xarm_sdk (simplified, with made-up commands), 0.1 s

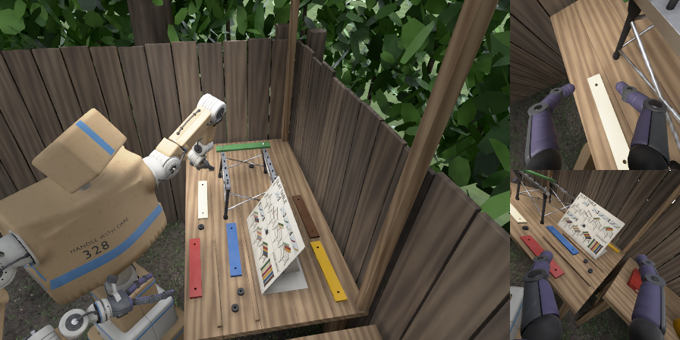R 274 3 292, 23 95 -22, 91 -13 39, 126, tips 0 -74 146, 0 74 147. L -159 643 169, -42 52 -74, 88 43 -20, 63, tips 0 40 146, 0 -39 146. Base. Camera 834 -286 1151, -46 65 -60, 81 58 1
right.set_servo_cartesian([273.9, 2.8, 291.8, 119.3, -63.6, 139.7])
right.set_gripper_position(850)
right.move_thumb(0.0, -74.4, 146.1)
right.move_index(0.0, 73.6, 146.7)
left.set_servo_cartesian([-159.2, 643.1, 169.1, -164.8, -39.7, 106.1])
left.set_gripper_position(426)
left.move_thumb(0.0, 40.4, 146.0)
left.move_index(0.0, -39.4, 146.3)
base.move(0.0, 0.0, 0.0)

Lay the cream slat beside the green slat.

right.set_servo_cartesian([274.0, 2.6, 291.8, 119.2, -63.6, 139.8])
left.set_servo_cartesian([-144.7, 614.5, 126.2, -172.1, -44.2, 118.7])
left.move_thumb(0.0, 40.6, 146.0)
left.move_index(0.0, -39.7, 146.4)
base.move(0.1, -0.1, 0.0)
